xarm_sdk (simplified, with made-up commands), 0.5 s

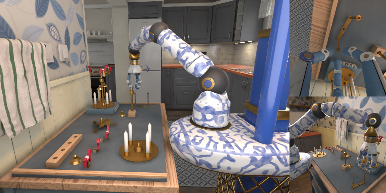R 394 -476 967, 0 0 -100, 26 97 0, 22, tips 0 -19 146, 17 10 147, -17 10 146. Camera 321 668 1191, 1 -97 -25, -100 -1 -1
arm.set_servo_cartesian([393.9, -476.4, 967.0, 180.0, -0.2, 165.2])
arm.set_gripper_position(134)
arm.move_thumb(0.0, -19.0, 146.4)
arm.move_index(16.7, 9.7, 146.7)
arm.move_middle(-16.6, 9.6, 146.2)

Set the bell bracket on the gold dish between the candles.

arm.set_servo_cartesian([394.3, -477.5, 960.6, 180.2, 0.3, 165.2])
arm.set_gripper_position(135)
arm.move_thumb(0.0, -18.5, 146.4)
arm.move_index(16.6, 9.6, 146.8)
arm.move_middle(-16.9, 9.9, 146.4)
